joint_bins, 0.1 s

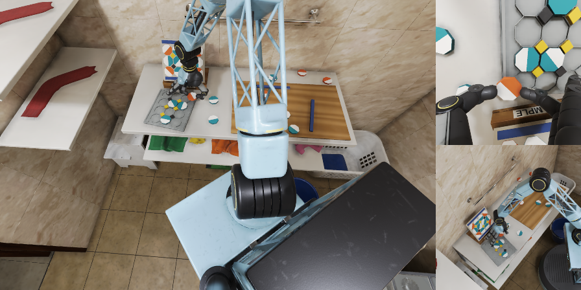R joints 29 44 22 108 -25 31 -31, 687 -123 46, 2 3 -100, 77 64 4, 41, tips 0 -33 158, 30 119 162, 0 32 161, -30 120 161. Torso joints 540. Camera -4 167 853, 40 -26 -88, -55 -84 0

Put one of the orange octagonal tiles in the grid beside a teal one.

126 131 129 124 127 129 127 44 128 128 128 128 128 128 128 128 128 128 128 128 128
